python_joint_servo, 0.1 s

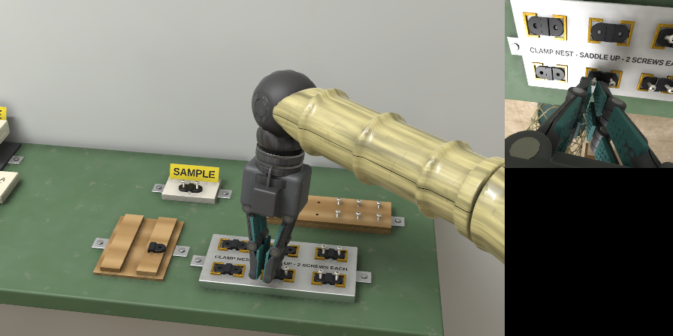R joints 100 29 80 91 -72 -89 -123, 758 -41 851, -19 2 -98, 6 -100 -3, 7. Torso joints 496. Camera -6 -358 1533, 77 34 -54, 41 -91 0
arm.servo_j([1.739, 0.514, 1.401, 1.594, -1.252, -1.554, -2.154])
arm.gripper.move(0.007)
torso.move(0.496)

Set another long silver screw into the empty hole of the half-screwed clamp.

arm.servo_j([1.737, 0.512, 1.399, 1.591, -1.254, -1.551, -2.155])
arm.gripper.move(0.004)
